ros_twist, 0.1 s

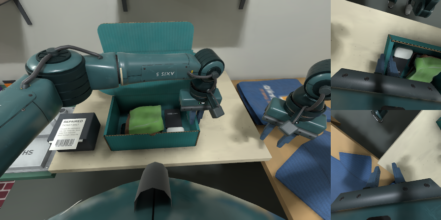R 336 -320 103, 0 0 -100, 59 81 0, 34. L 435 -119 77, 0 1 -100, -1 100 1, 9. Base. Head -3 48. Camera 108 -4 497, 67 -4 -74, -5 -100 0

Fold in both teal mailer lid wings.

right_twist: {linear: {x: 0.000, y: 0.000, z: 0.000}, angular: {x: 0.00, y: 0.00, z: 0.00}}
right_gripper: {position: 0.034}
left_twist: {linear: {x: 0.000, y: 0.000, z: -0.005}, angular: {x: -0.01, y: 0.02, z: 0.01}}
left_gripper: {position: 0.028}
cmd_vel: {linear: {x: 0.000, y: 0.000}, angular: {z: 0.00}}
head: {pan: 0.00, tilt: 0.00}
